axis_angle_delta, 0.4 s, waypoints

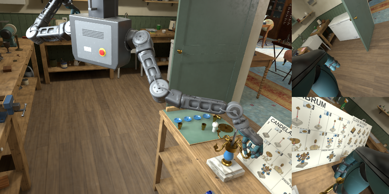R -138 -917 199, -8 -5 -100, -17 -98 6, 12, tips 15 32 124, 24 57 125, 6 62 125, -10 43 56. L 325 501 572, 0 0 -100, -100 0 0, 96, tips 15 12 123, 21 -106 124, 4 -106 125, -13 -107 122. Base. Camera -1062 -793 861, 81 37 -46, 44 -89 6

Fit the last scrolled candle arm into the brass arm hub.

right position: -0.1 0.0 -0.6; gripper: 0.0; thumb: 0.0 1.7 -0.6; index: -0.1 -0.3 -0.1; middle: -0.1 -1.3 -0.5; ring: 0.0 0.0 0.0
left position: 0.0 0.0 0.0
base: 0.0 0.0 0.0
